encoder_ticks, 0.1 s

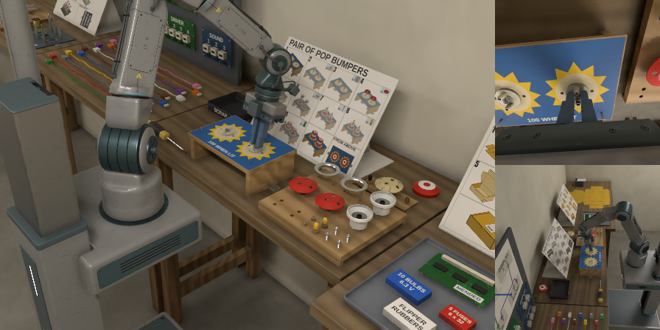R joints -38 25 -54 121 19 60 -27, 413 -50 77, -24 1 -97, -1 -100 0, 10. Torso joints 511. Base. Camera -474 -1010 821, 56 63 -53, 75 -66 1
1619,2333,1434,3420,2267,2729,1735,10,511,0,0,2048

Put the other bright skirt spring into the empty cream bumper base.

1613,2325,1432,3431,2267,2707,1738,7,511,0,0,2048
